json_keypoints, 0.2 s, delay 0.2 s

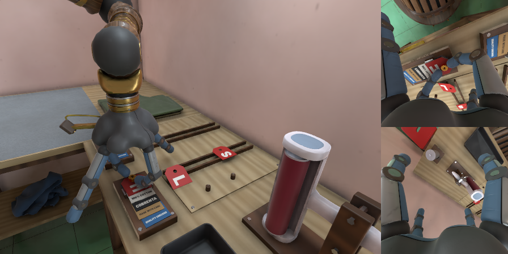R 645 -424 317, 0 0 -100, 0 100 0, 195, tips 0 -110 179, 109 0 179, 0 109 179, -109 0 179. L 386 8 25, 0 1 -100, -45 89 1, 24, tips 0 21 163, 140 0 163, 0 -22 163, -138 0 165. Camera 304 -397 365, 44 77 -45, 87 -48 3
{"right": {"points": [645.5, -424.2, 436.7, 645.2, -531.9, 316.7, 645.2, -316.5, 316.7], "thumb": [0.0, -109.6, 178.9], "index": [109.4, 0.0, 179.0], "middle": [0.0, 109.4, 179.0], "ring": [-109.4, 0.0, 179.0]}, "left": {"points": [386.0, 6.4, 145.4, 376.3, 26.9, 25.6, 396.0, -11.9, 25.2], "thumb": [0.0, 21.4, 162.6], "index": [140.2, 0.0, 162.8], "middle": [0.0, -21.8, 162.8], "ring": [-138.0, -0.2, 164.5]}}

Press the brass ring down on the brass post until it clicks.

{"right": {"points": [645.4, -424.2, 436.6, 645.2, -532.0, 316.7, 645.2, -316.6, 316.5]}, "left": {"points": [386.5, 6.9, 146.9, 376.2, 28.4, 27.0, 397.1, -12.4, 26.7], "thumb": [0.0, 23.0, 162.6], "index": [144.6, 0.0, 158.7], "middle": [0.0, -23.0, 163.0], "ring": [-144.9, -0.2, 159.0]}}
